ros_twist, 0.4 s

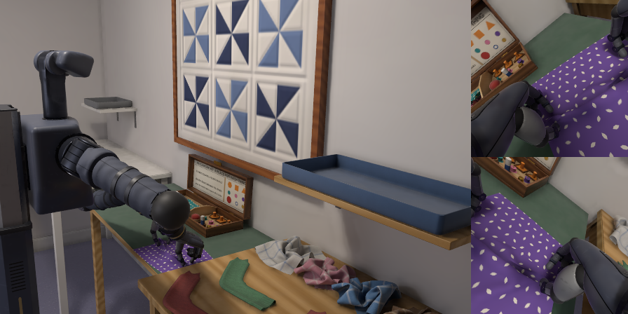R 387 -224 13, -2 10 -99, 100 5 -1, 8, tips 16 30 122, 16 63 123, 6 43 68, -10 40 61, -21 40 55. L 388 -37 13, -3 -10 -99, -99 13 2, 11, tips 16 -27 123, 17 -63 123, 7 -44 69, -10 -41 61, -21 -39 55. Base. Camera -282 -1462 705, 55 80 -23, 82 -57 1

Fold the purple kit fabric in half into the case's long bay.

right_twist: {linear: {x: -0.007, y: 0.001, z: 0.000}, angular: {x: 0.00, y: 0.00, z: 0.00}}
right_gripper: {position: 0.020}
right_thumb: {thumb_x: -0.002, thumb_y: -0.025, thumb_z: 0.007}
right_index: {index_x: -0.003, index_y: 0.024, index_z: 0.007}
right_middle: {middle_x: 0.001, middle_y: 0.002, middle_z: 0.009}
right_ring: {ring_x: 0.000, ring_y: -0.001, ring_z: 0.005}
right_little: {little_x: 0.000, little_y: -0.003, little_z: 0.010}
left_twist: {linear: {x: -0.009, y: 0.001, z: -0.001}, angular: {x: 0.00, y: 0.00, z: 0.00}}
left_gripper: {position: 0.024}
left_thumb: {thumb_x: -0.001, thumb_y: 0.015, thumb_z: 0.003}
left_index: {index_x: -0.003, index_y: -0.018, index_z: 0.006}
left_middle: {middle_x: 0.000, middle_y: 0.001, middle_z: 0.007}
left_ring: {ring_x: 0.000, ring_y: 0.001, ring_z: 0.008}
left_little: {little_x: 0.000, little_y: 0.001, little_z: 0.004}
cmd_vel: {linear: {x: 0.000, y: 0.000}, angular: {z: 0.000}}
